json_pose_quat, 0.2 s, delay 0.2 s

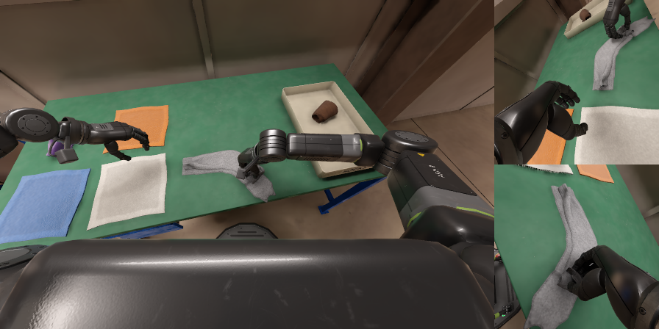R 335 -14 848, -17 -17 -97, 68 69 -24, 23, tips 15 28 124, 21 66 125, 4 66 125, -12 66 122, -28 67 109. L 362 365 952, 0 -1 -100, -69 72 0, 46, tips 15 -16 124, 21 -77 125, 4 -77 125, -13 -78 122, -28 -80 109. Base. Head 0 60. Camera 64 2 1407, 48 0 -88, 0 -100 0
{"right": {"position": [0.335, -0.014, 0.848], "rotation": [0.046, -0.378, -0.918, 0.113], "gripper": 0.023, "thumb": [0.015, 0.028, 0.124], "index": [0.021, 0.066, 0.125], "middle": [0.004, 0.066, 0.125], "ring": [-0.012, 0.066, 0.122], "little": [-0.028, 0.067, 0.109]}, "left": {"position": [0.362, 0.365, 0.952], "rotation": [0.001, 0.372, -0.928, 0.003], "gripper": 0.046, "thumb": [0.015, -0.016, 0.124], "index": [0.021, -0.077, 0.125], "middle": [0.004, -0.077, 0.125], "ring": [-0.013, -0.078, 0.122], "little": [-0.028, -0.080, 0.109]}, "base": [0.000, 0.000, 0.000], "head": [0.000, 1.051]}

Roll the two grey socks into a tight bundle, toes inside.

{"right": {"position": [0.335, -0.013, 0.855], "rotation": [0.043, -0.379, -0.918, 0.108], "gripper": 0.028, "thumb": [0.015, 0.025, 0.124], "index": [0.021, 0.069, 0.125], "middle": [0.004, 0.068, 0.125], "ring": [-0.012, 0.069, 0.122], "little": [-0.028, 0.071, 0.109]}, "left": {"thumb": [0.015, -0.017, 0.124], "little": [-0.027, -0.080, 0.109]}}
